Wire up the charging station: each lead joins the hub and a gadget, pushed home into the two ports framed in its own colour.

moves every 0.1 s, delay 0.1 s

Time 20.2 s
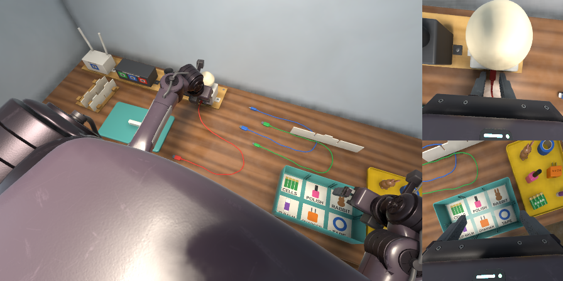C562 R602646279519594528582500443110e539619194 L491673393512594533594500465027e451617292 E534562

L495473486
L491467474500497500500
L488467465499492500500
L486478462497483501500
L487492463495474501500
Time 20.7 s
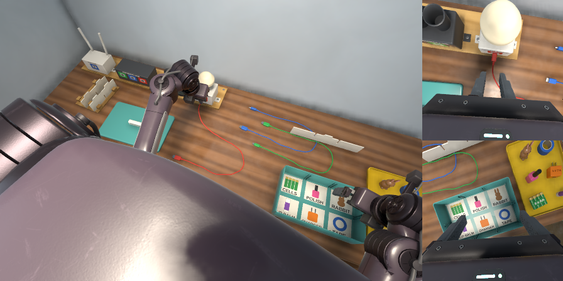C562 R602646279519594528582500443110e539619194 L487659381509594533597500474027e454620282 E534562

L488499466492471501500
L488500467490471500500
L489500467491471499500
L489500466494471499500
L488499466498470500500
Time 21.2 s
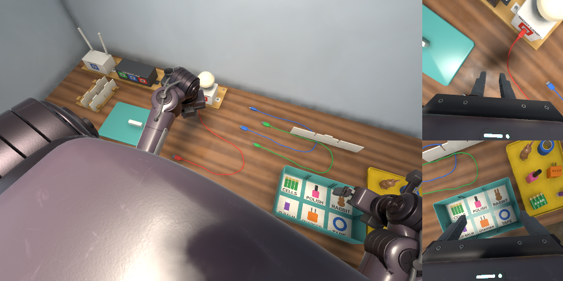C562 R602646279519594528582500443110e539619194 L480658362495598519596500529027e451621270 E534562

L487500466501470501500
L487503467503471502500
L488505468505471504500
L489509470506471506500
L490514471505471507500
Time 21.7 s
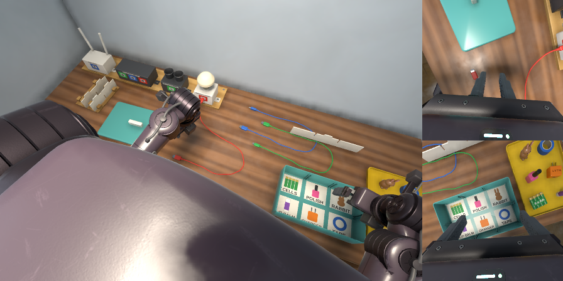C561 R602646280519594528582500443110e539619195 L473661343478596517561500579027e427614265 E534562

L490521473503473505500
L491525477502478503500
L494523482501487501500
L497517488500495500500
L498509494
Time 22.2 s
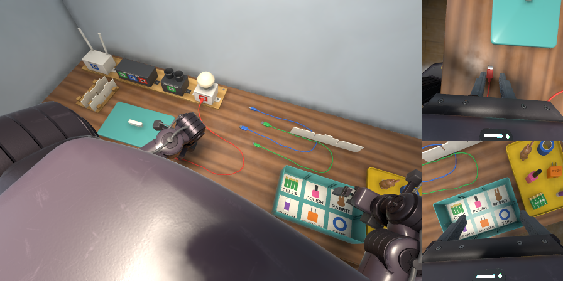C561 R602646280519594528582500443110e539619195 L469672332467594511532500595027e419610268 E534562

hold
hold
L500499499
L500501499
L501510499
L502518499
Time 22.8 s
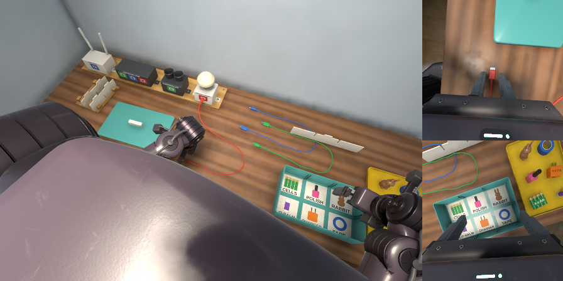C561 R602646280519594528582500443110e539619195 L469675331467594511532500595027e419610267 E534562

L501519500
L500516500
L500512499
L500508499
hold
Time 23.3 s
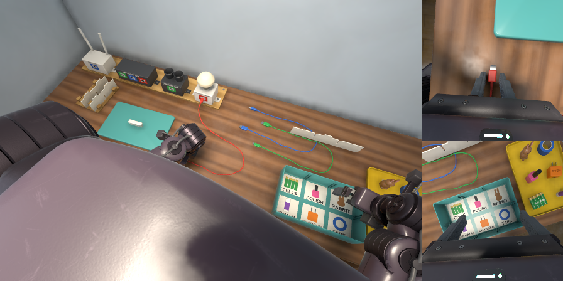C561 R602646280519594528582500443110e539619195 L469684331467594511532500595027e420611268 E534562

hold
L500500499500500500473
hold
hold
hold
hold
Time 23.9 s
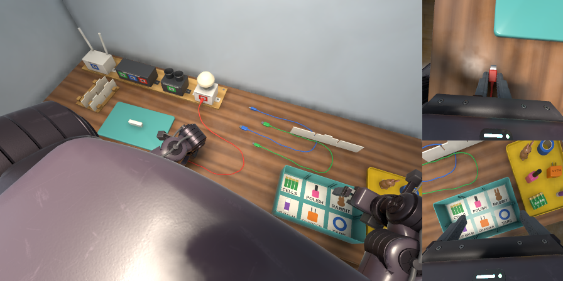C561 R602646280519594528582500443110e539619195 L470684331467594511532500595016e420611269 E534562

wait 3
L498485501500501500500
L496470504500503500500
L490459514500509500500e498498490
L482456524500517500500
L475464534500525500500
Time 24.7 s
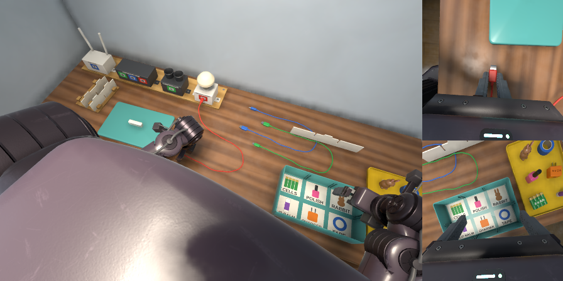C561 R602646280519594528582500443110e539619194 L467673335468594513539500592016e419610266 E534562

L471476541500530500500
L469486546501532501500
L467493547501532501500
L466497548501532501500
L466500547501532500500
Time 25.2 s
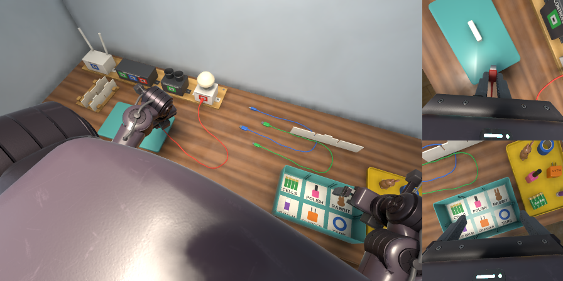C561 R602646280519594528582500443110e539619195 L449661360482594529585500553016e438618259 E534562

L466500547500532500500
L468500547500532500500e525504557
L468500548500532500500e506496565
L466500547501531500500e489488565
L468506546501528500500e471480559
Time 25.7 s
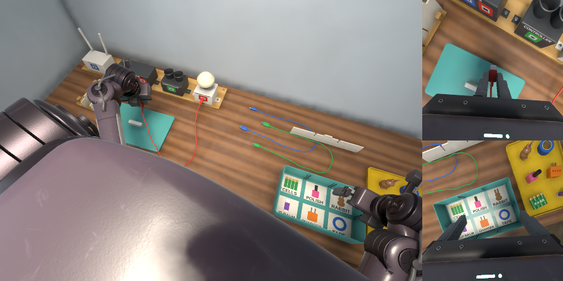C562 R602646280519594528582500443110e539619194 L432661384500594534600500500016e450620282 E534562

L470513544501524500500e460474550
L480522536500515500500
L491526528
L499519521
L504508516
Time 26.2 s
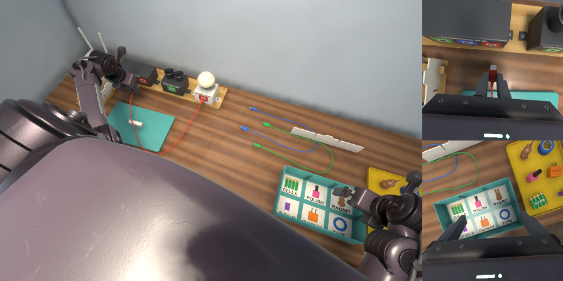C562 R602645279519594528582500443110e539619194 L420672407513594532594499465016e434606308 E534562

L505502511501500501500
L504500506
L502498503
hold
L500499499
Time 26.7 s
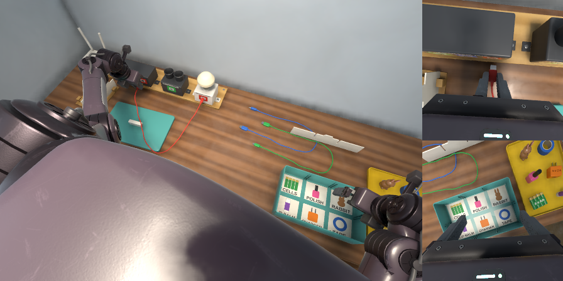C562 R602646279519594528582500443110e539619194 L422673412512594533594500465016e434604311 E534562

hold
hold
L501499503
L501499506
L501499506
L501499504
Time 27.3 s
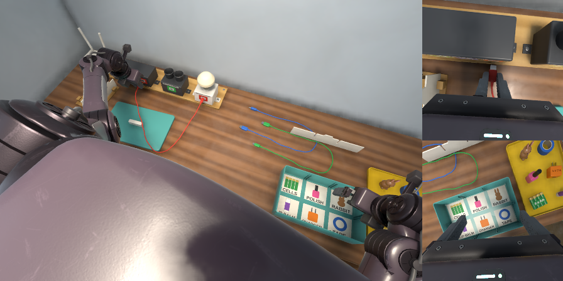C562 R602646279519594528582500443110e539619194 L422673414512594533594500465016e434602313 E534562

L502498503
L503498504
L503499505
L504499508
L505499511
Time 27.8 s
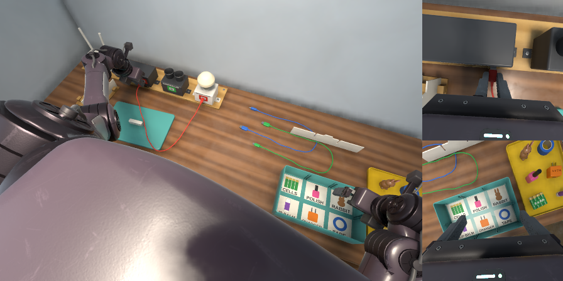C561 R602646280519594529582500443110e539619195 L423673417512594532594500465016e434599318 E534562

L505499512
L504499511
hold
hold
L502499504
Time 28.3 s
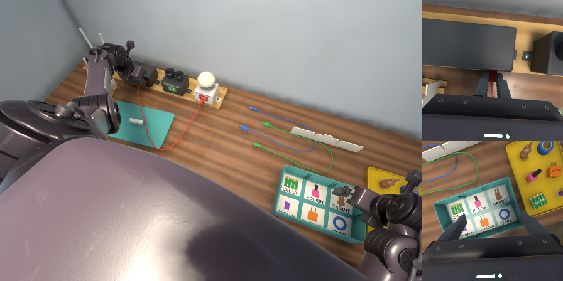C561 R602646280519594529582500443110e540619196 L424673420512595530594500465016e435597321 E534562

L501499501
L500499499
L500499498
L501499498
hold
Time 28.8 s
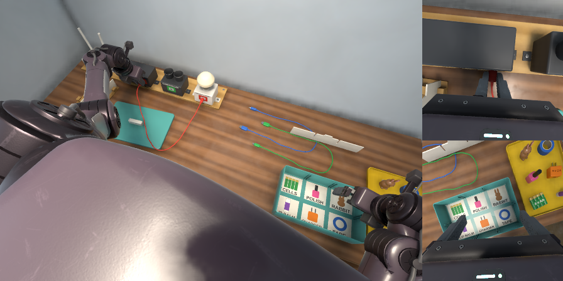C562 R602646280519594528582500443110e539619194 L423673418512594532594500465016e434599317 E534562

hold
L501499498500500500511
hold
hold
hold
hold
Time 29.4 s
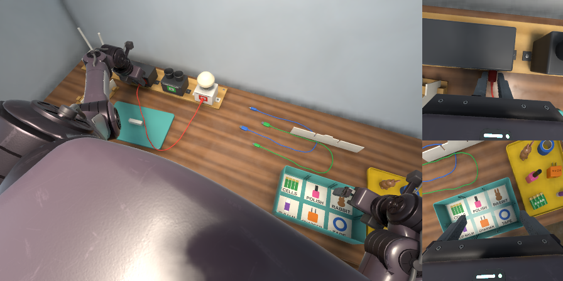C562 R602646279519594528582500443110e539619194 L423674418512594532594500465027e434600317 E534562

hold
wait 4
L500497498
hold
hold
hold
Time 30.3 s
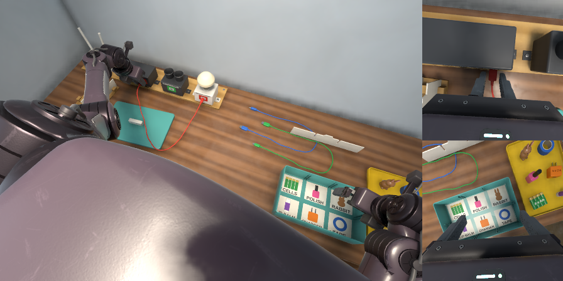C562 R602646279519594528582500443110e539619194 L423673418512594532594500465027e434600317 E534562

L499486493
L498472486
L501465476500499500500
L508467468500498500500
L526479466500494500500
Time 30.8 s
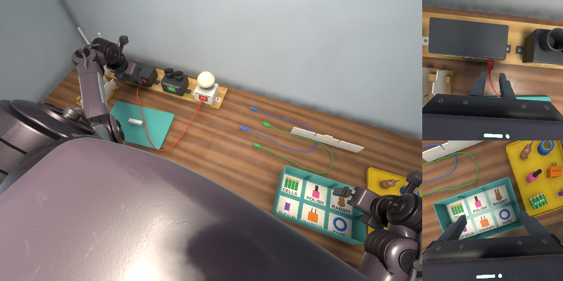C562 R602645279519594528582500443110e539619194 L423662410511594533594500466027e436605311 E534562

L544492469499489500500
L553499472497485500500
L555500473495483500500
L554499472494481500500
L553499471493481500500
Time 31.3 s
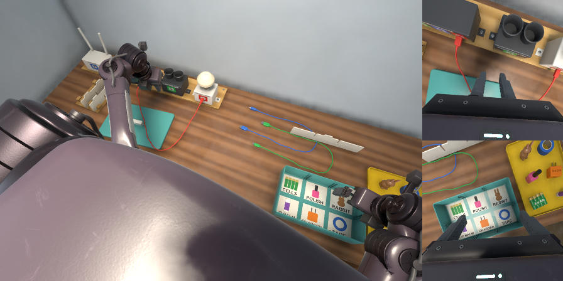C562 R602646279519594528582500443110e539619194 L448658394503595530600500491027e451617294 E534562

L554500471493481500500
L554499472494481499500
L553500472495481499500
L552499473497481499500
L552499472499481499500
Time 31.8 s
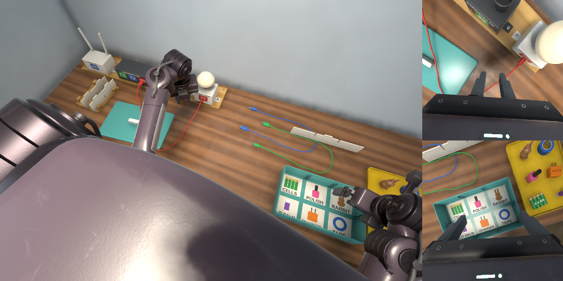C562 R602646279519594528582500443110e539619194 L480658378494598518595500532027e455620284 E534562

L553499472500481500500
L553500472502481501500
L553500473504481502500
L553500473505481503500
L553499473505481503500
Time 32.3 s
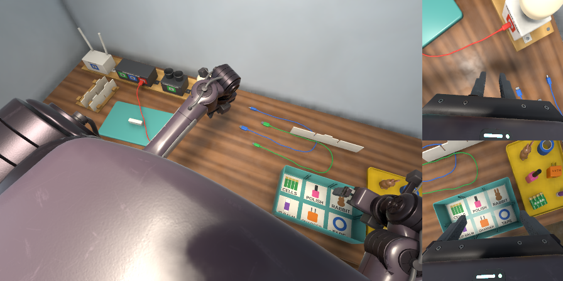C562 R602646279519594528582500443110e539619194 L507658364485597518579501561027e453619288 E534562

L553500472505481504500
L552501471504481504500
L552506472503483503500
L550513474502485502500
L541522478501489501500
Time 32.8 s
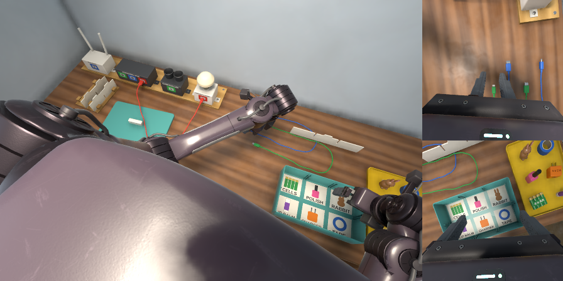C562 R602646279519594528582500443110e539619194 L536661349471594518553500585027e467614300 E534562

L530528483500494500500
L519526489500497499500
L511518493
L504509496
L500503499
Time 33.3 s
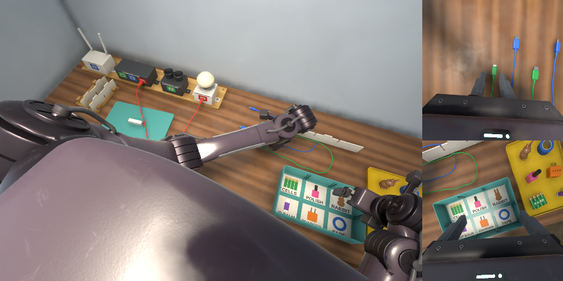C562 R602646279519594528582500443110e538619194 L548673342468594516544500590027e482610299 E534562

hold
hold
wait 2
L498499500
L498500500
L498500500
